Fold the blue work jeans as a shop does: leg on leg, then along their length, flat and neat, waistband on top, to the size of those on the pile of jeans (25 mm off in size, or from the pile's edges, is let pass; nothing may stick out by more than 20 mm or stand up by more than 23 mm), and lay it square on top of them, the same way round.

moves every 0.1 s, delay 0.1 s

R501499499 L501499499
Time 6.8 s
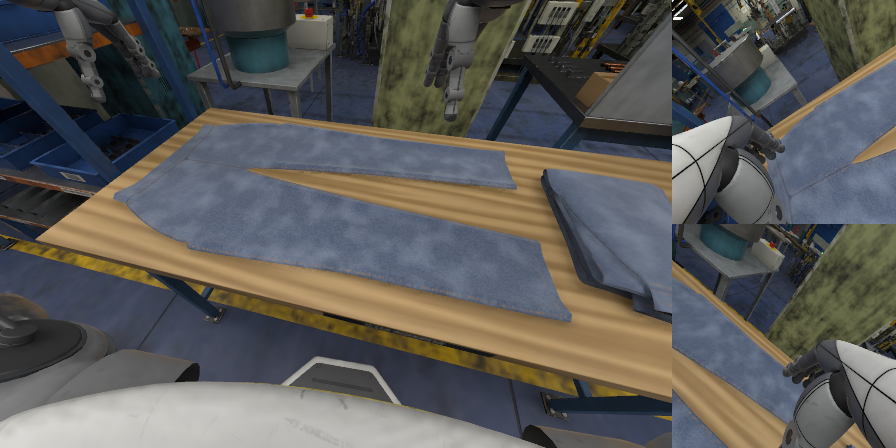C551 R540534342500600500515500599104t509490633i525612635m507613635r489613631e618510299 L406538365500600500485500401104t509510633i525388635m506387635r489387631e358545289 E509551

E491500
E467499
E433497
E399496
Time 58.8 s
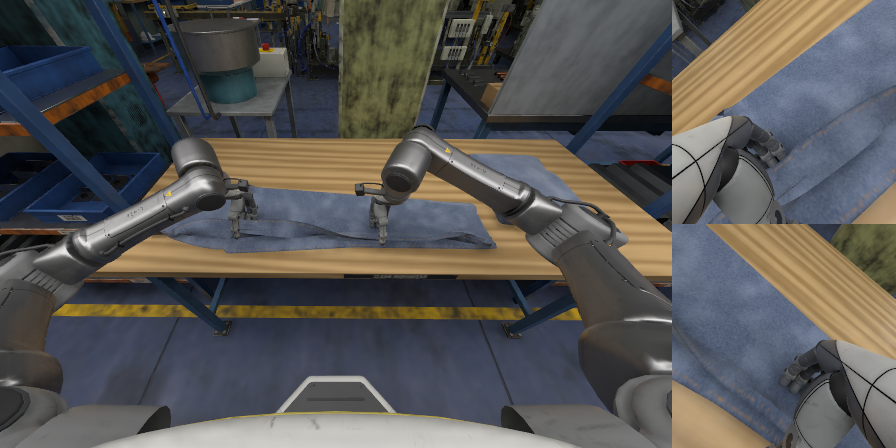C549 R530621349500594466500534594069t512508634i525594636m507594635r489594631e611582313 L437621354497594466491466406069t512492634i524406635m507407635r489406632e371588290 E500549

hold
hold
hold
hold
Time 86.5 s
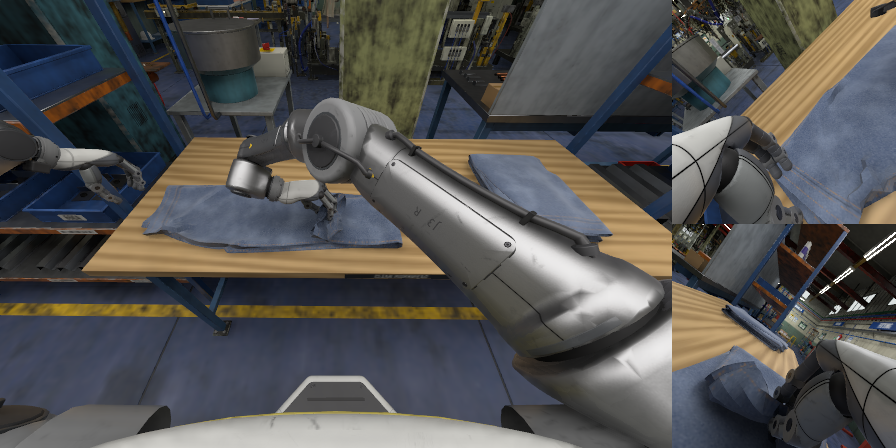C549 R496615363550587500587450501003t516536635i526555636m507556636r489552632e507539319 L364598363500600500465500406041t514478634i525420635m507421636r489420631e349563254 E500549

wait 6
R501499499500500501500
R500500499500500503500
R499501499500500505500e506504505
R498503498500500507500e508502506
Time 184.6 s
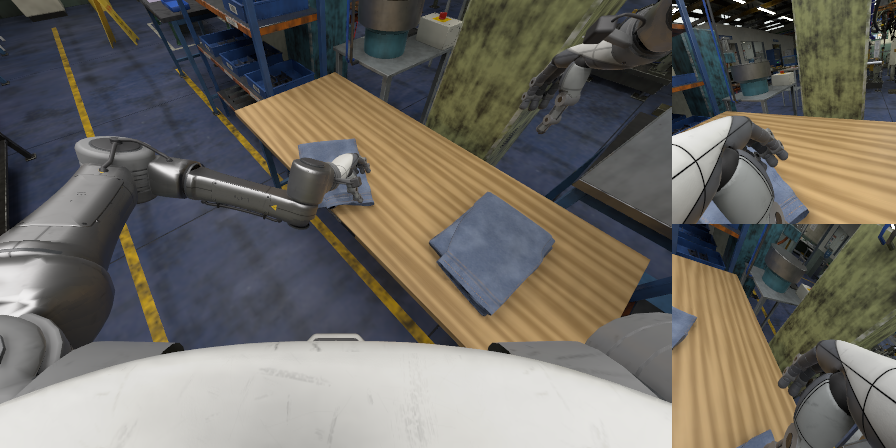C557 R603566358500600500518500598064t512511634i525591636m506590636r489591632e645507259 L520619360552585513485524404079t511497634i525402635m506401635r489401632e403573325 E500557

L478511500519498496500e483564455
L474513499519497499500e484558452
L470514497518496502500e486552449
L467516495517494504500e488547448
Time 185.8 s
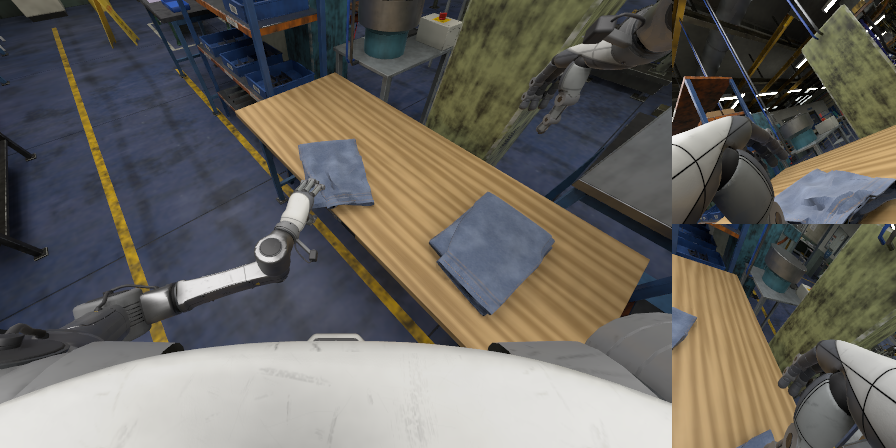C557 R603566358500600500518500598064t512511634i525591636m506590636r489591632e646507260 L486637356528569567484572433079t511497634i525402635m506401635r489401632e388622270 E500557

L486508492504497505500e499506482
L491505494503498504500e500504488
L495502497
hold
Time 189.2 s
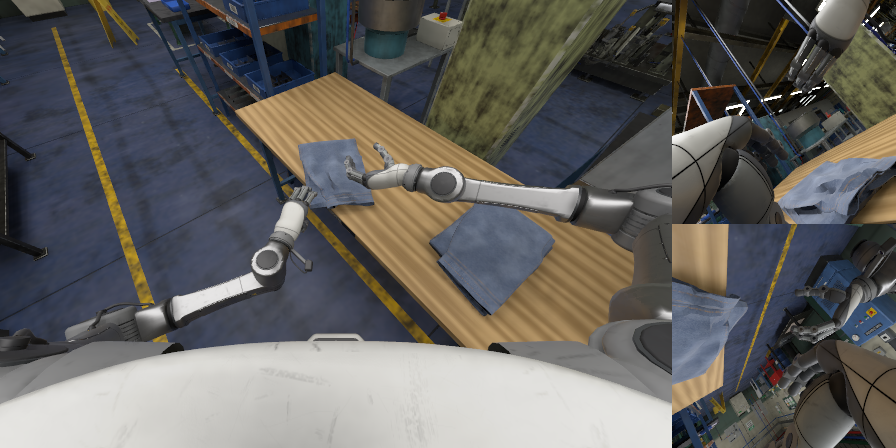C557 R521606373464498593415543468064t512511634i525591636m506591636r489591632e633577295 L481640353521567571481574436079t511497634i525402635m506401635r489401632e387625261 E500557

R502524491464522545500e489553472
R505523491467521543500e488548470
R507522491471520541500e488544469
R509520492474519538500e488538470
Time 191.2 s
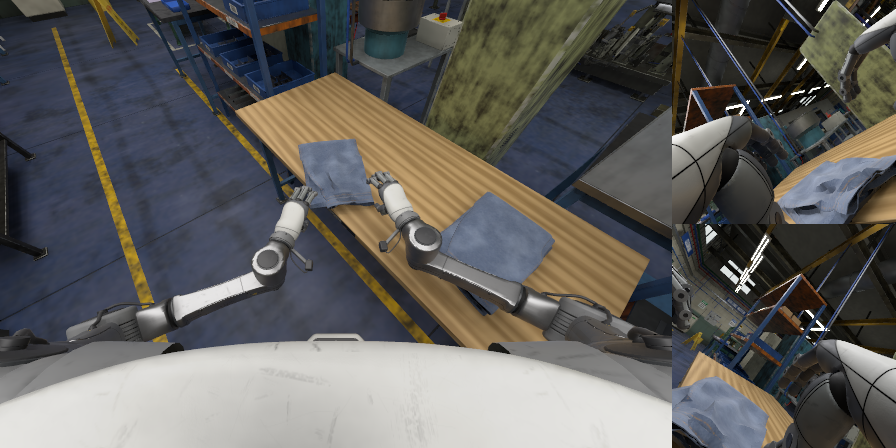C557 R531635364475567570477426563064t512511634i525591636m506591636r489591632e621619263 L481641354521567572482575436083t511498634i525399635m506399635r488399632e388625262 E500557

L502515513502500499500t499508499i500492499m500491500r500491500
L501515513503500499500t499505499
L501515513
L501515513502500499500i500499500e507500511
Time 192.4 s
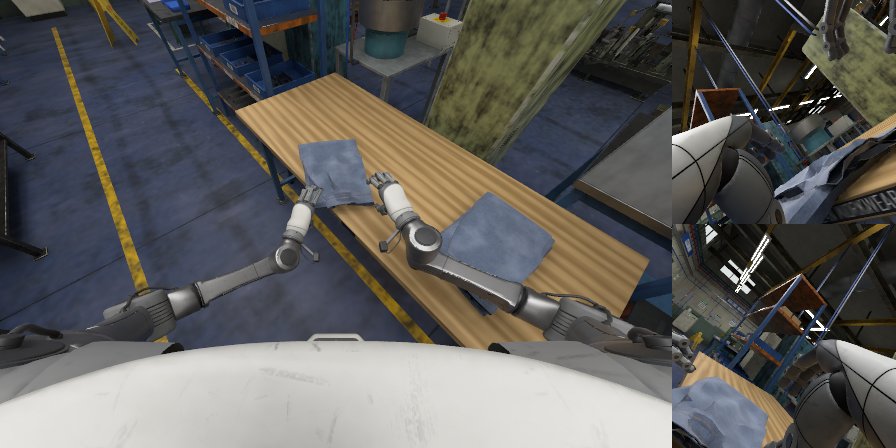C557 R531635364475567570477426563064t512511634i525591636m506591636r489591632e621619263 L483660371522559578484581444104t509510633i525388635m506387635r488387632e398628271 E500557

L500506508
L500506507
L501506507
L501507508
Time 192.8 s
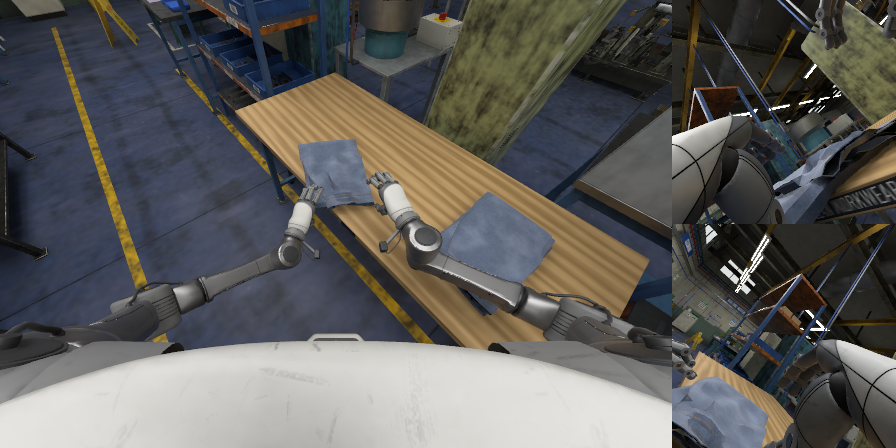C557 R531635364475567570477426563064t512511634i525591636m506591636r489591632e621619263 L483663374522559578484581444104t509510633i525388635m506387635r488387632e400628274 E500557

L501506508
L501505508
L501503508
L501502509
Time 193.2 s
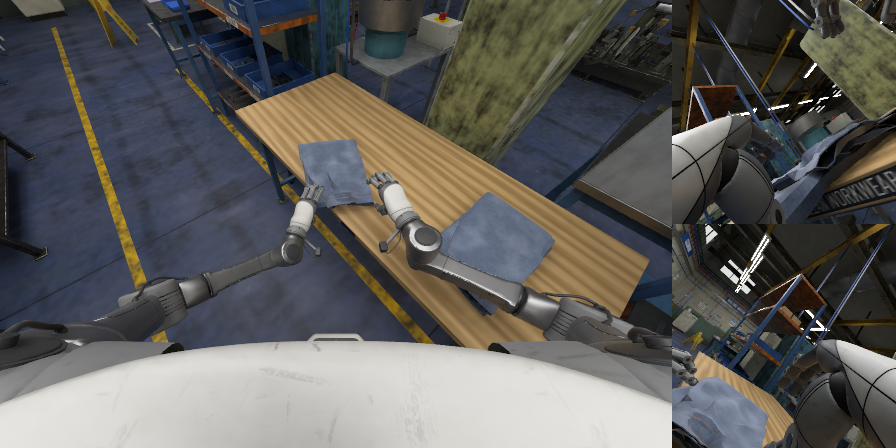C557 R531635364475567570477426563064t512511634i525591636m506591636r489591632e621619263 L484666378522559578484581444104t509510633i525388635m506387635r488387632e402627277 E500557

L502501510
L503499510
L502499510
L502500510
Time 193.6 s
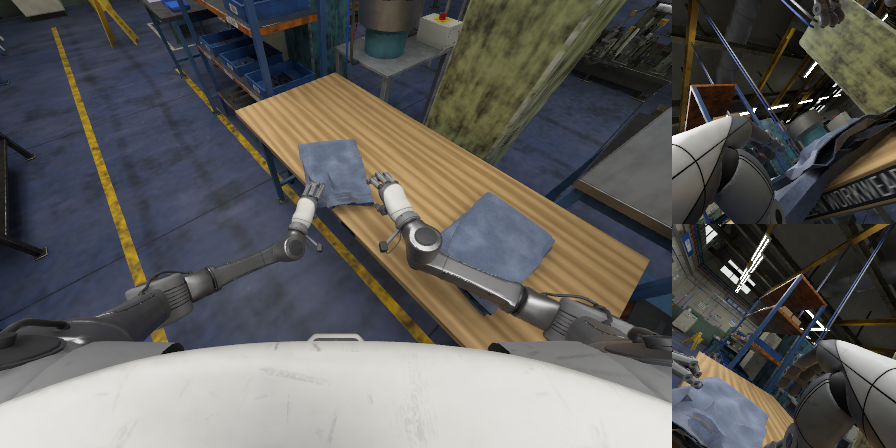C557 R531635364475567570477426563064t512511634i525591636m506591636r489591632e621619263 L485667382522559578484581443104t509510633i525388635m506387635r488387632e405627280 E500557

L502500510
L502498509
L501497508
L501494505
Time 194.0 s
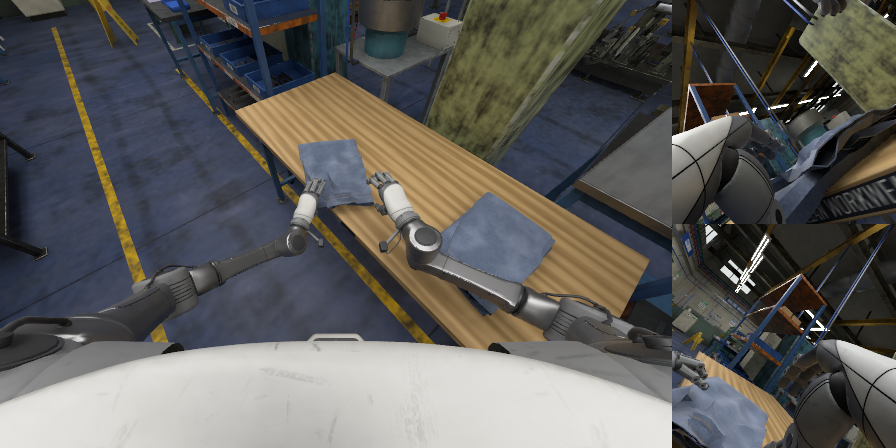C557 R531635364475567570477426563064t512511634i525591636m506591636r489591632e621619263 L485667386522559578484581443104t509510633i525388635m506387635r488387632e407626284 E500557

L501490503
L500488502
L500487502
L500488501
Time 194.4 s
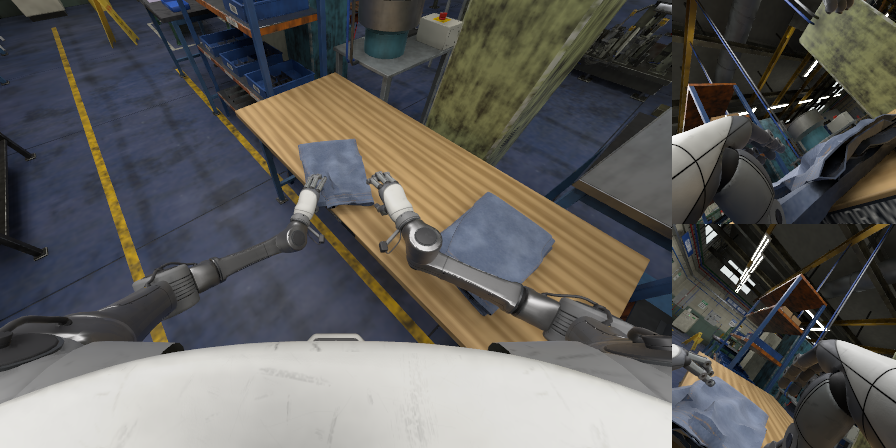C557 R531635364475567570477426563064t512511634i525591636m506591636r489591632e621619263 L486665389522559578484581443104t509511633i525388635m506387635r488387632e407626284 E500557

L500488501
L500488501
L500487502
L500488501
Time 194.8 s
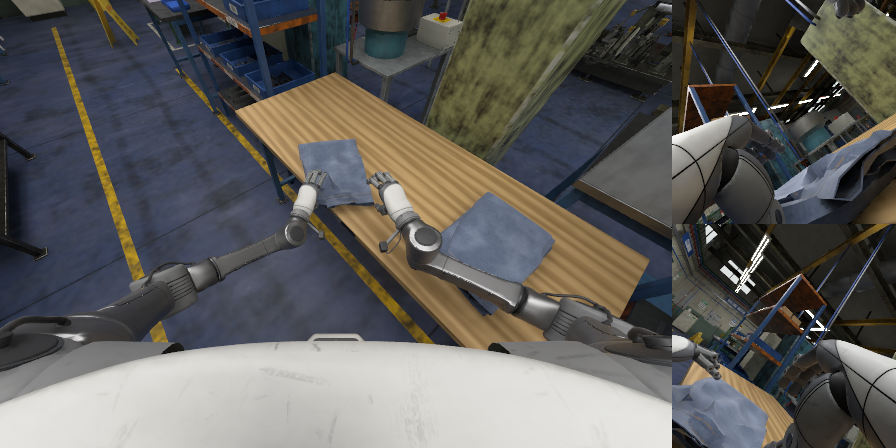C557 R531635364475567570477426563064t512511634i525591636m506591636r489591632e621619263 L486660390522559578484581443104t509511633i525388635m506387635r488387632e406625284 E500557

L500489501
L500493500t500499500
hold
hold
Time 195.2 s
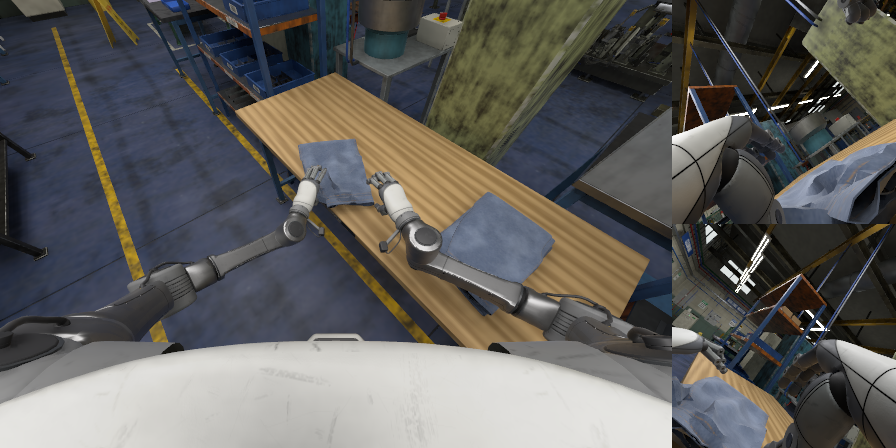C557 R531635364475567570477426563064t512511634i525591636m506591636r489591632e621619263 L486656390522559578484581443104t509511633i525388635m506387635r488387632e405625284 E500557

L499501498501500500500t500497501i500502500m500502500r500501500
L499503496t501492501i500506500m500505500r500504500
L498504495502500499500t502489501i500509500m500508500r500507500
L498503496503500499500t502488500i500510500m500510500r500509500
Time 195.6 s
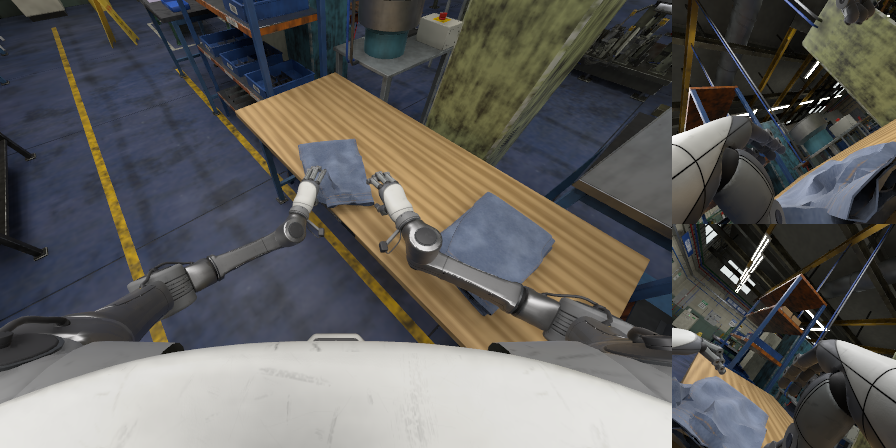C557 R531635364475567570477426563064t512511634i525591636m506591636r489591632e621619263 L486656390522558578484581444101t509507633i525391635m506390635r488389632e405625284 E500557

L498503496503500499500t502489500i500510500m500510500r500510500
L499503496503500499500t501494500m500511500r500511500
L499504495503500499500t501494500i500507500m500505500r500511500
L499504495503500499500t501495500i500506500m500505500r500504500
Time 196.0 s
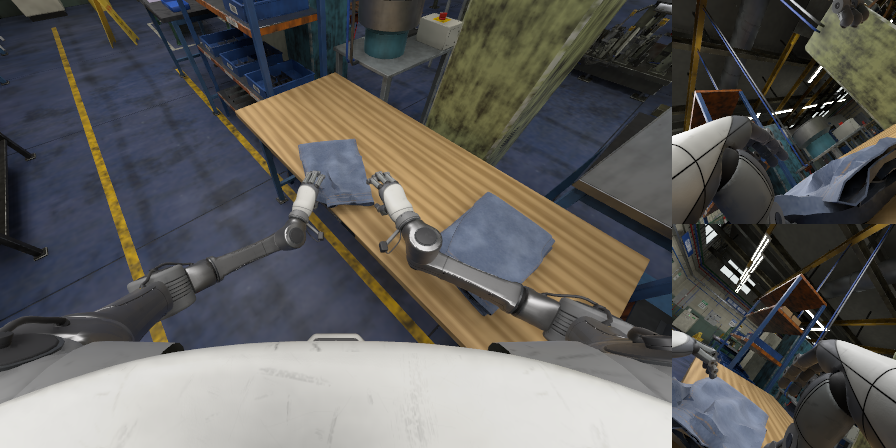C557 R531635364475567570477426563064t512511634i525591636m506591636r489591632e621619263 L486658389523555580485584447075t511494634i525404635m506403635r489401632e405625284 E500557

L499504495503500499500t500495500i500503500m500501500r500504500
L498504496504500499500t501484499i500508500m500505500r500505500
L498504496503500499500t500499500i500501500m500502500r500502500
L499504496503500499500m500502500
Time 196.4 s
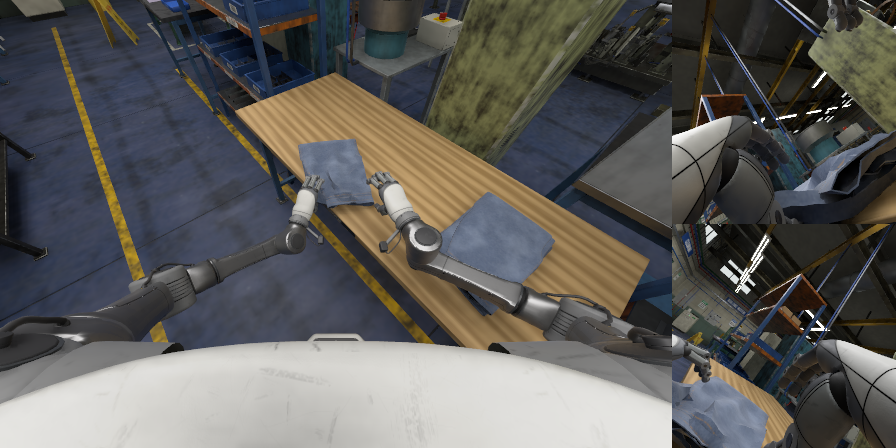C557 R531635364475567570477426563064t512511634i525591636m506591636r489591632e621619263 L485660387524550583486586451062t513487634i525410635m506407635r489409632e406625284 E500557

L499503496503500499500t499507500
L500501497504500499500t499504500
L500499498504500499500
L500498499503500499500
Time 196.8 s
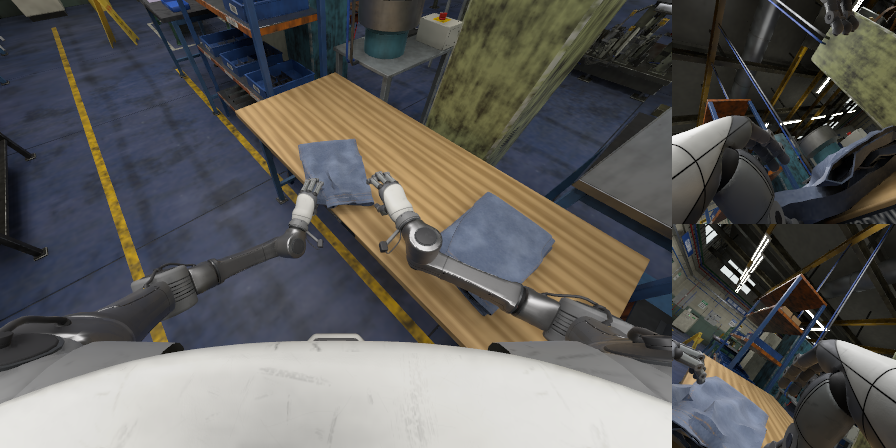C557 R531635364475567570477426563064t512511634i525591636m506591636r489591632e621619263 L485661386524546585488589456064t512490634i525410635m506409635r489409632e407626284 E500557

L501497500503500499500t500499500
L501497500503500499500t500498500
L502498500
L504498501501500500500
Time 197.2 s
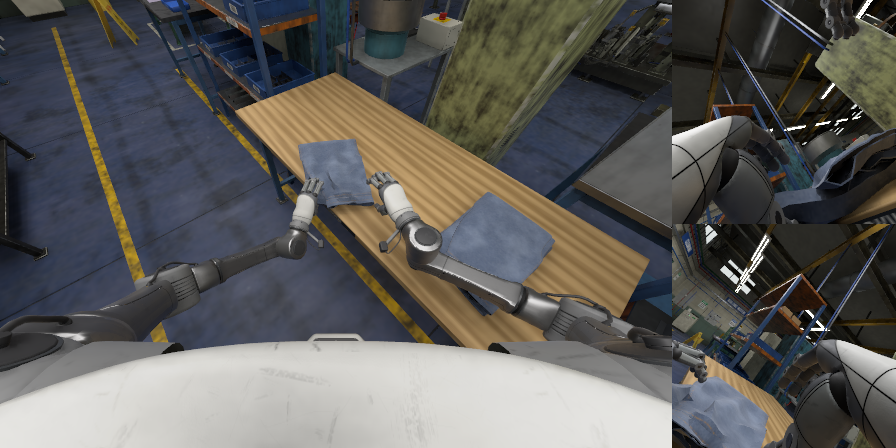C557 R531635364475567570477426563064t512511634i525591636m506591636r489591632e621619263 L485661386525542587489591460065t512490634i525410635m506409635r489409632e408626285 E500557

L505498503501500500500t500498500
L506499503
L506499503
L506499503
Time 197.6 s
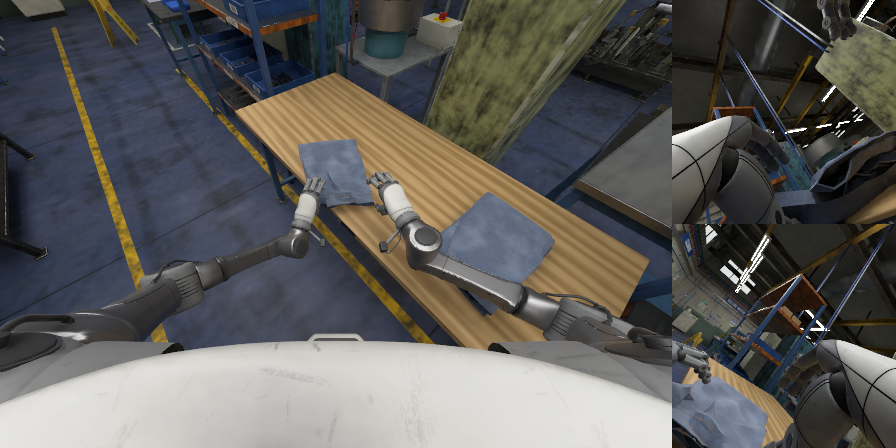C557 R531635364475567570477426563064t512511634i525591636m506591636r489591632e621619263 L487660388525541588489591461064t512489634i525410635m506409635r489409632e410626286 E500557

L506498503
L506498503
L505498503
L504499503
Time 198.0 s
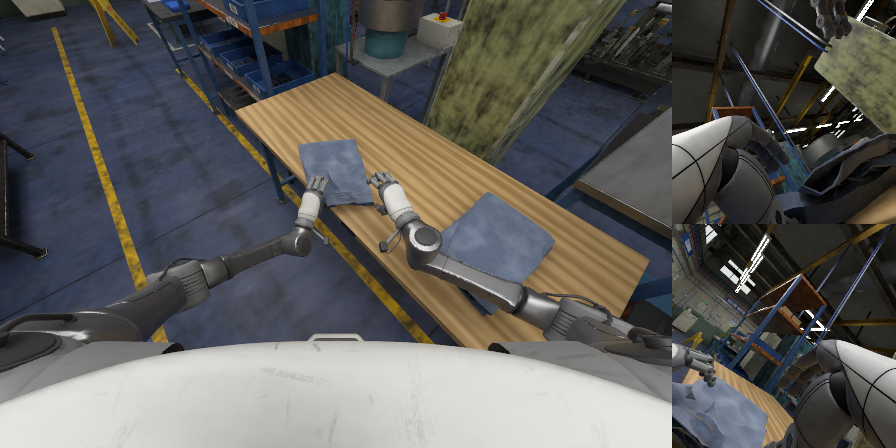C557 R531635364475567570477426563064t512511634i525591636m506591636r489591632e621619263 L490660389525541588489591461064t512489634i525410635m506409635r489409632e412626288 E500557

L504499502
Lt500499501
L501499499
L500499499
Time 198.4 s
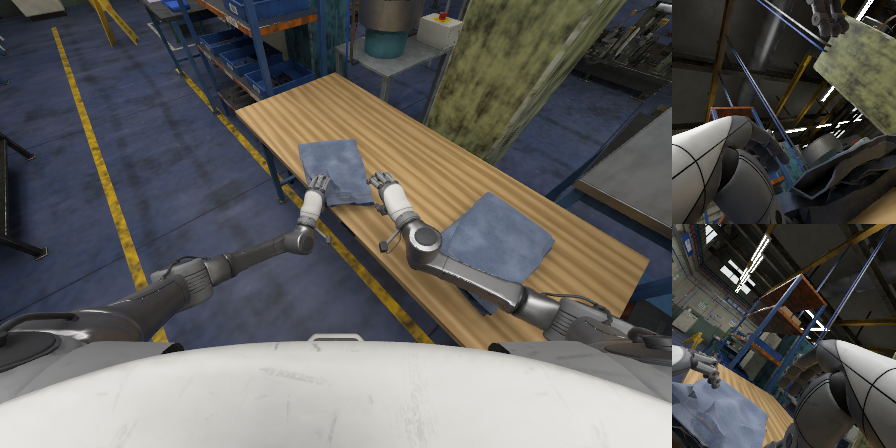C557 R531635364475567570477426563064t512511634i525591636m506591636r489591632e621619263 L491660390525541588489591461064t512489634i525410635m506409635r489409632e414626289 E500557

hold
hold
hold
Lt500499499
L500498499
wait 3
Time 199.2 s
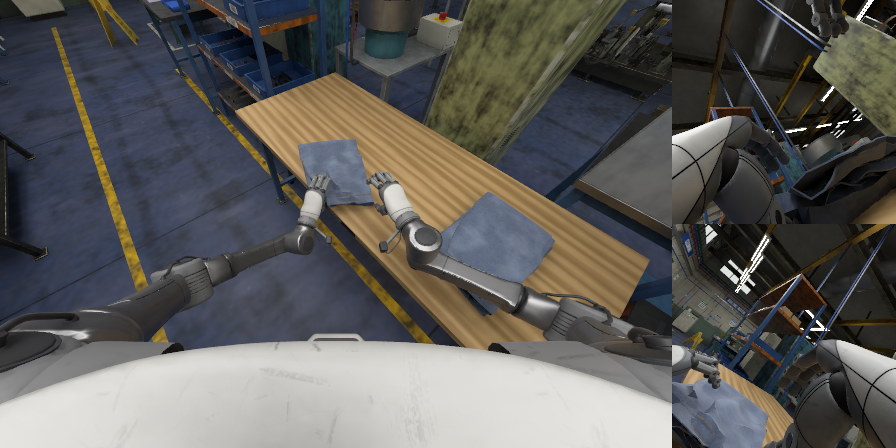C557 R531635364475567570477426563064t512511634i525591636m506591636r489591632e621619263 L491660390525541588489591461063t512489634i525410635m506409635r489409632e414626289 E500557

L501499500
L503499501
L504499501
L505499502
L506499503
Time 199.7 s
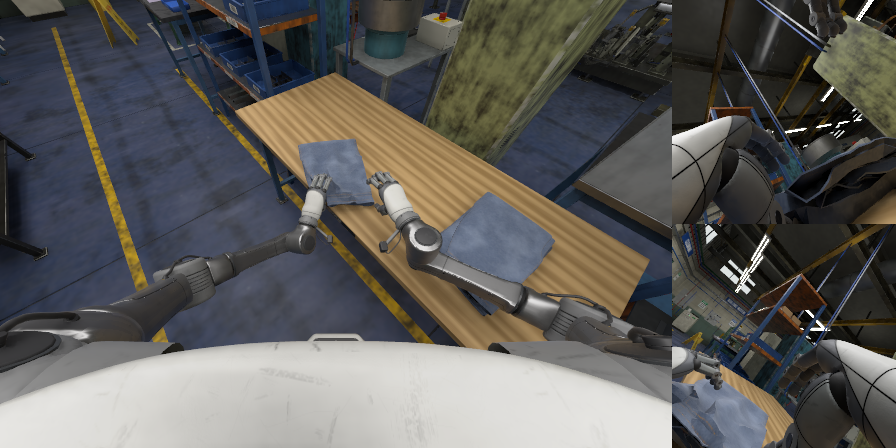C557 R531635364475567570477426563064t512511634i525591636m506591636r489591632e621619263 L493660391525541588489591461063t512489634i525410635m506409635r489409632e415626289 E500557

L508499503
L508498502
L507498502
L504499502
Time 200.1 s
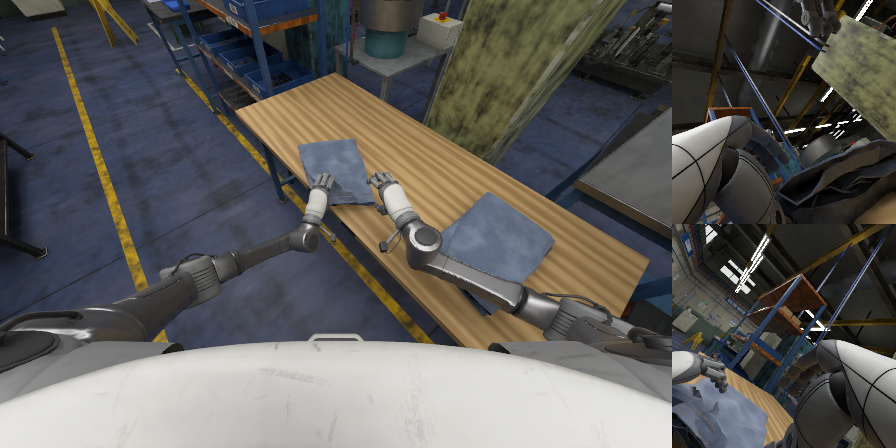C557 R531635364475567570477426563064t512511634i525591636m506591636r489591632e621619263 L496660392525541588489591461063t512489634i525410635m506409635r489409632e418626290 E500557

L503499501
hold
Lt500499501
hold
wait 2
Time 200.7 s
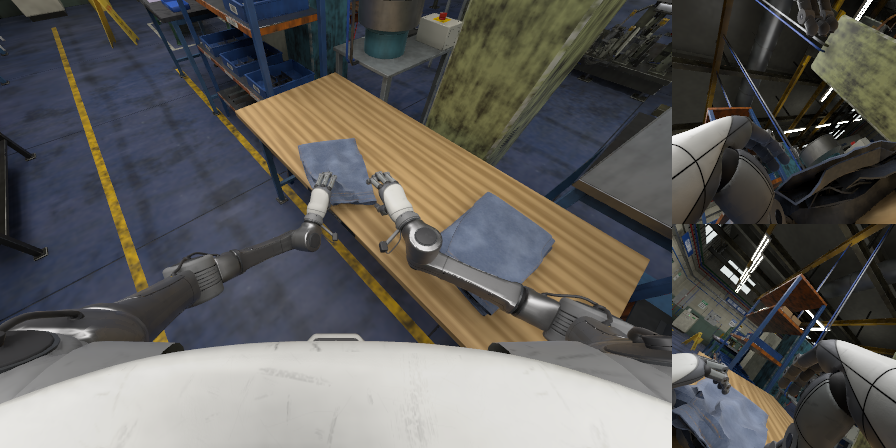C557 R531635364475567570477426563064t512511634i525591636m506591636r489591632e621619263 L497660393525541588489591461063t512489635i525410635m506409635r489409632e419626291 E500557

hold
L499502499t500500499i500502500m500501500r500501500
L499504498t500497499i500505500m500504500r500504500
L499503498500500500500i500506500m500505500r500505500
L499502498499500500500t501495500i500505500m500505500r500505500
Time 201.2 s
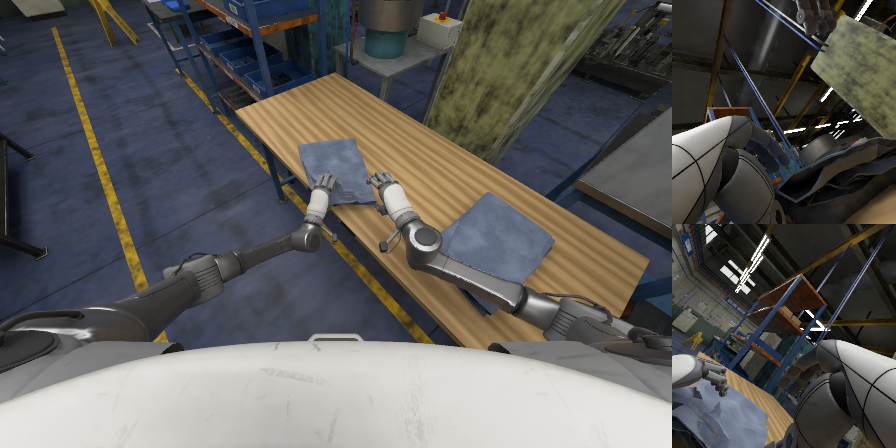C557 R531635364475567570477426563064t512511634i525591636m506591636r489591632e621619263 L497661392525541588489591461059t512487634i525413635m506411635r489411632e420626291 E500557

L499501498t501495500i500504500m500505500r500505500
L499501498499500500500i500505500m500505500r500505500
L499500499499500500500t501496500m500505500r500505500
L499500499499500501500t501496500i500504500m500504500r500506500
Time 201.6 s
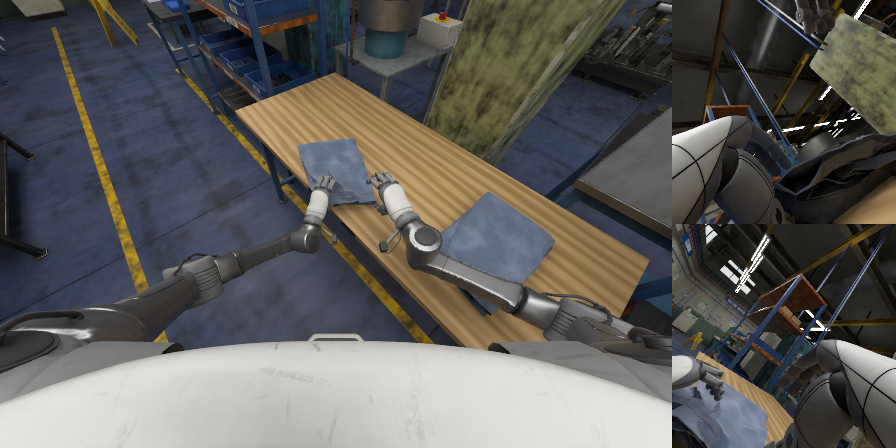C557 R531635364475567570477426563064t512511634i525591636m506591636r489591632e621619263 L496662392525542587488591459048t513483634i525419635m506418635r489418632e419626291 E500557

L499500498499500501500t501496500i500504500m500504500r500506500
L499501498499500500500t501496500m500504500r500506500
L499500498499500500500t501496500i500504500m500504500r500506500
L499500499498500500500t501496500i500504500m500504500r500506500
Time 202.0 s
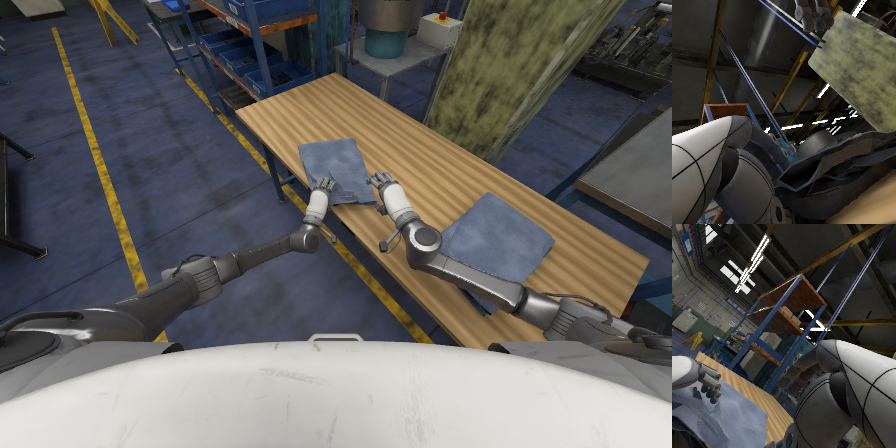C557 R531635364475567570477426563064t512511634i525591636m506591636r489591632e621619263 L496663392525544586488590458040t514479634i525424635m506423635r489425632e419626290 E500557

L498500499t501496500m500504500r500506500
L498501498499500500500t501496500i500504500m500504500r500506500
L499501498499500500500t501496500m500504500r500506500
L499500498t501496500i500504500m500504500r500506500
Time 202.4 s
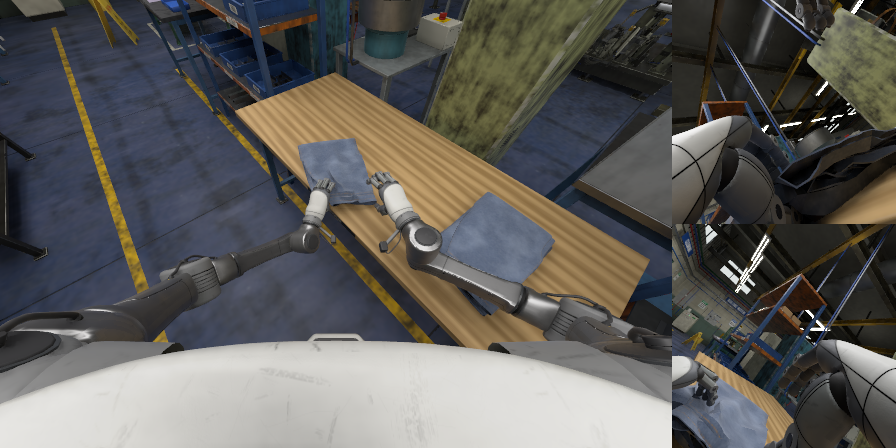C557 R531635364475567570477426563064t512511634i525591636m506591636r489591632e621619263 L496663391525546586488589456033t514476634i525428635m506428635r489432632e418626290 E500557

L499499499499500501500t501495500i500504500m500504500r500506500
L499498499499500501500t501495500i500504500m500504500r500506499
L500497499499500500500t501495500i500504500m500504500r500506499
L500498499499500500500t501495500i500504500m500504500r500506500
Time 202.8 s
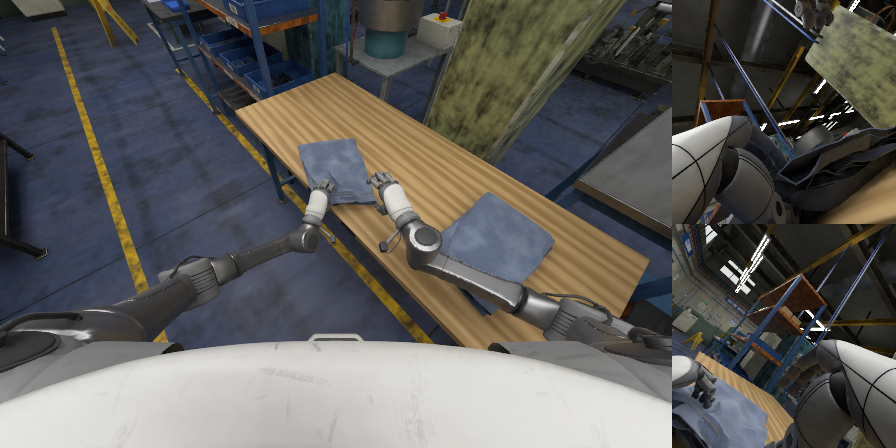C557 R531635364475567570477426563064t512511634i525591636m506591636r489591632e621619263 L495663391524547585487588455023t515472634i525433635m506433635r489440632e417627289 E500557

Lt501494500i500504500m501504500r500505500
L499498500499500500500t501494500i500504500m501505500r500506500
Lt501493500i500505500m500505500
Lt501492500i500505500m500505500
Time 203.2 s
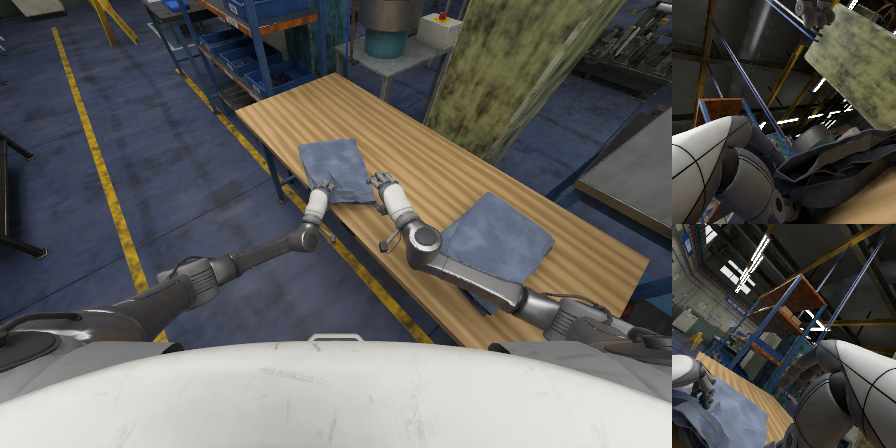C557 R531635364475567570477426563064t512511634i525591636m506591636r489591632e621619263 L495663391524549584487587453015t515469635i525437636m507438635r489446632e417627289 E500557

L500499499t501497499i500506500m500506500
Li500507500m500506500
Li500508499m500507499
L500499499t501492499m500503499
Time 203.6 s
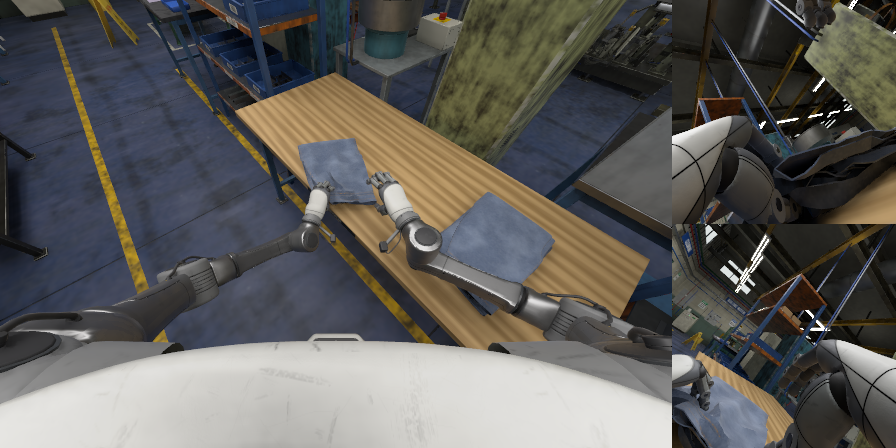C557 R531635364475567570477426563064t512511634i525591636m506591636r489591632e621619263 L495663391524549584487587453013t515471635i526442637m507443637r489447632e417627289 E500557

Lt502487498i498505498m499503498
Lt502481496i498506497m499504497
Rt500497500i500503500m500503500r500503500 L499498499t503480495i498508497m499506497
R499501500 L499496499t502481495
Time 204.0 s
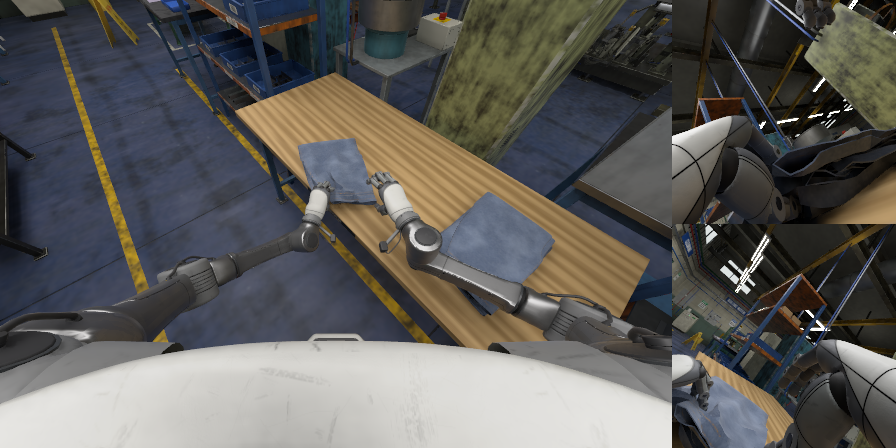C557 R531635364475567570477426563064t512511634i525591636m506591636r489591632e621619263 L495663391524549584487587453010t515470635i525444636m506443636r489447632e417627289 E500557

R498504502501500500500 L498493499499500500500t502482495
R498506503 L498491499t502482495
R498508503501500501500 L497488500498500501500t502482495
R498509504502500501500 L496486500498500501500t502482495
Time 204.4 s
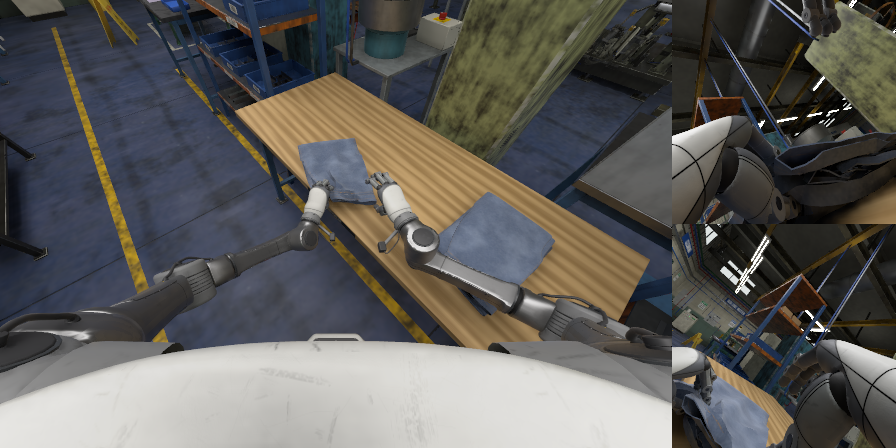C557 R531637365475566570477425562069t512508634i525594636m506593636r489594632e620620262 L495661391524550583486587452009t515469635i526444636m506443636r489447632e415626288 E500557

R497511504 L496485500498500501500t502482495
R497511504502500500500 L496485499498500500500t502482495
R497510504502500500500 L497485500497500500500t502482495
R497510505502500501500 L498485500t502482495
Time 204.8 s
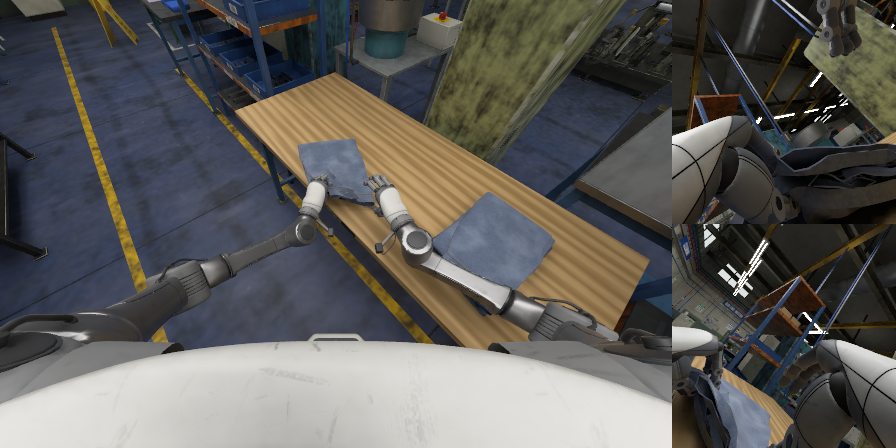C557 R530641367474565572478424561069t512508634i525594636m506593636r489594632e616623261 L494656392524553582485585449009t515469635i526444636m506443637r489447632e412626287 E500557

R497510505502500501500 L499484501498500501500t502482495
R498511505 L499484501498500501500t502482495
R497511504502499500500 L499484502498500501500t502482495e498498502
R497510504 L499484502498500501500t502482495e498497503
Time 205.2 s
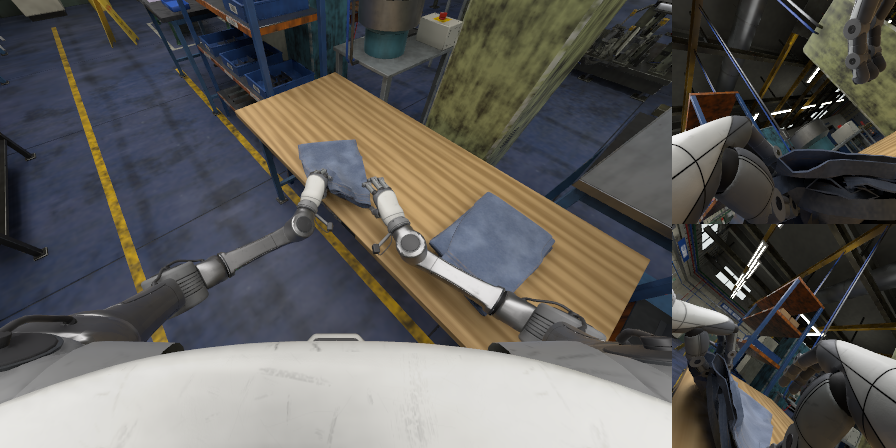C557 R529646369474562574479422559069t512508634i525594636m506593636r489594632e613625261 L493650393523556580484583446009t515469635i526445636m506443637r489447632e411626286 E500557

R497511504501500501500 L499484502497499501500t502482495e499498502
R498511504501500501500 L499484501t502482495e500500501
R498510504502500501500 L499485501498500500500t502482495
R498508504 L499487501498500500500t502482495
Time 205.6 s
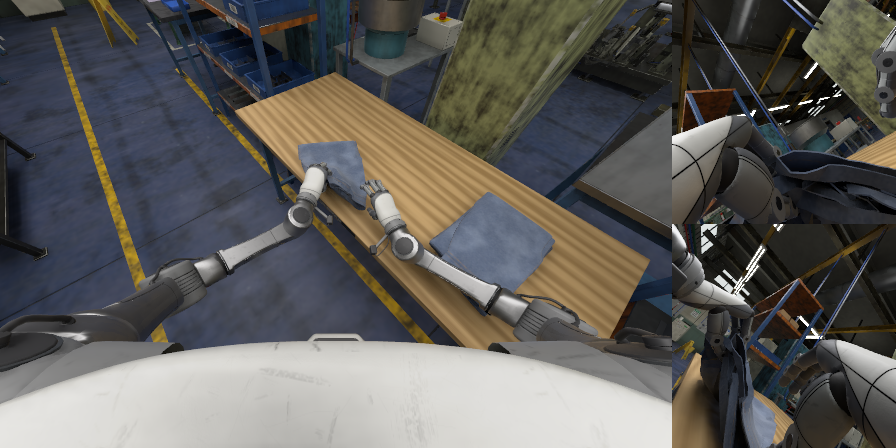C557 R528651372473560575479420557069t512508634i525594636m506593636r489594632e611626263 L493644394522559577484580443009t515469635i526445636m506443637r489447632e410625286 E500557

R498506503501500500500 L499488501498500501500t502482495
R498505502 L499491500t502482495
L499493499t502482495
Lt502482495
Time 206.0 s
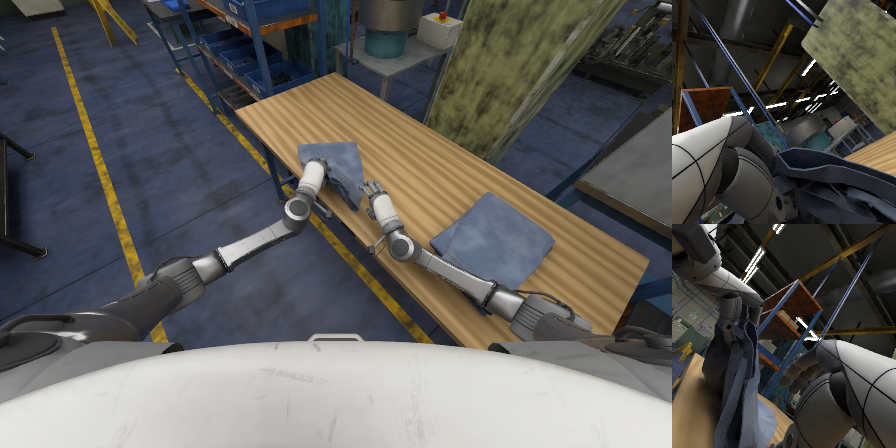C557 R527654373472559576480419555069t512508634i525594636m506593636r489594632e610626266 L493641395522561576483579441009t515469635i526445636m506443637r489447632e409625287 E500557

R500499499 Lt502481495
Lt502482495
Lt502481495
Lt502481495
Lt502481495
R499499498501500501500 L499499498t502481495
R498499497500500503500 L499500497t502481495
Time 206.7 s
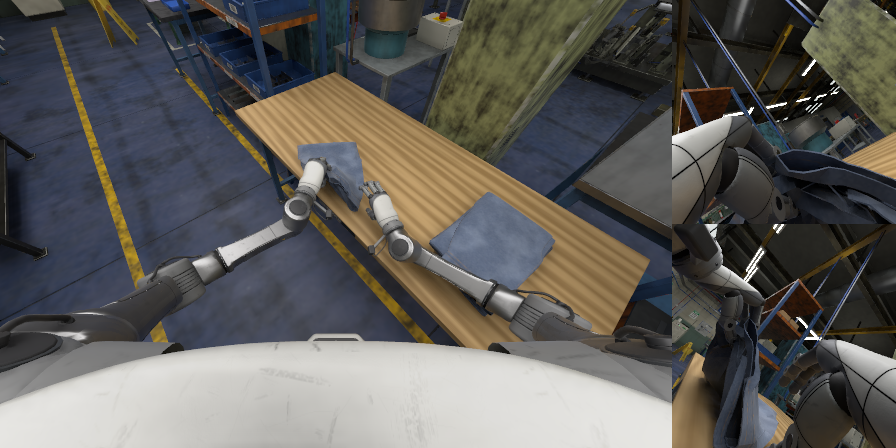C557 R527654374472559576480419555069t512508634i525594636m506593636r489594632e610626266 L493640395522561576483579441009t515469635i526445636m506443637r489447632e409625287 E500557

R496500496500501504500 L498502497t502481495
R495500495500502506500 L497503496501500499500t502481495
R495500494499502507500 L496504495t502481495
R494500494499502508500 L496505495502500499500t502481495
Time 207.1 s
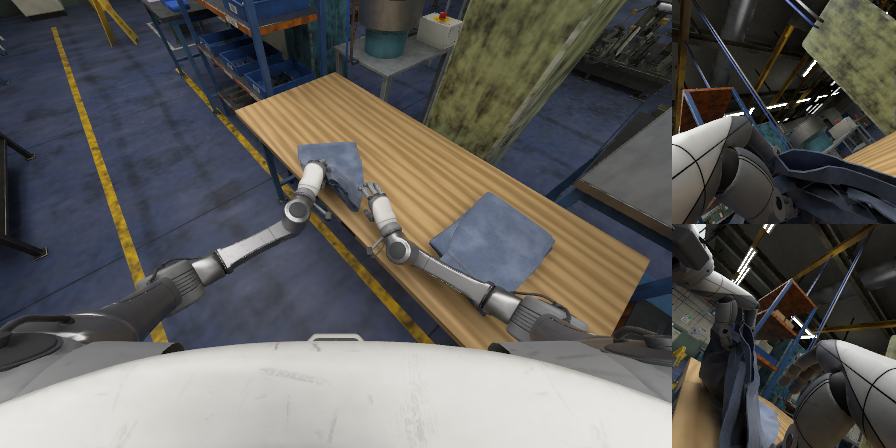C557 R526655373470557576485418556069t512508634i525594636m506593636r489594632e609627265 L492642394522561576483579442009t515469635i526445636m506443637r489447632e409625286 E500557

R493500494499503508500 L496505495t502481495
R494500493499503509500 L496505495t502481495
R494500493499503509500 L496505495501500500500t502481495
R494500493500503509500 L496506495502500500500t502481495
